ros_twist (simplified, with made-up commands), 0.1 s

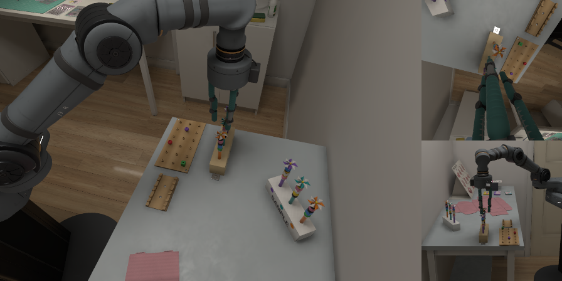R 663 88 166, 0 1 -100, -79 -62 -1, 42. Base. Camera 536 -385 647, 12 63 -77, 99 -17 1

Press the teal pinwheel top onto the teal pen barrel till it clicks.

twist: {linear: {x: -0.028, y: -0.043, z: 0.156}, angular: {x: 0.00, y: -0.01, z: -0.51}}
gripper: {position: 0.042}
cmd_vel: {linear: {x: 0.000, y: 0.000}, angular: {z: 0.00}}
